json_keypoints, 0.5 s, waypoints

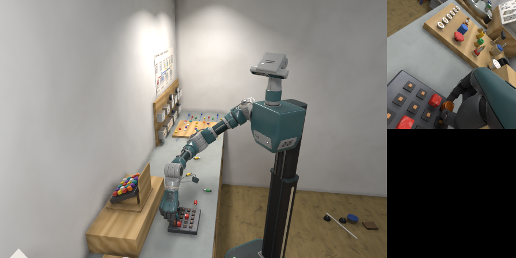R 613 81 46, 0 -1 -100, 55 84 -1, 5, tips 15 32 124, 16 60 125, 6 45 63, -11 42 56, -22 42 51. Base. Camera 907 940 866, -38 -84 -39, -91 42 0
{"arm": {"points": [613.6, 81.5, 166.2, 606.3, 70.3, 46.3, 620.1, 91.3, 46.2], "thumb": [14.7, 32.1, 123.8], "index": [15.6, 59.9, 124.9], "middle": [6.1, 44.6, 62.6], "ring": [-10.5, 42.3, 56.0], "little": [-22.0, 41.9, 51.2]}, "base": [0.0, 0.0, 0.000]}

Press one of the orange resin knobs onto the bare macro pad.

{"arm": {"points": [613.1, 81.3, 168.0, 604.6, 68.0, 48.1, 621.2, 93.2, 47.9], "thumb": [14.6, 28.9, 124.2], "index": [15.4, 63.7, 125.6], "middle": [6.0, 44.6, 62.6], "ring": [-10.4, 42.0, 56.1], "little": [-21.5, 41.9, 51.0]}, "base": [-0.1, -0.1, 0.000]}
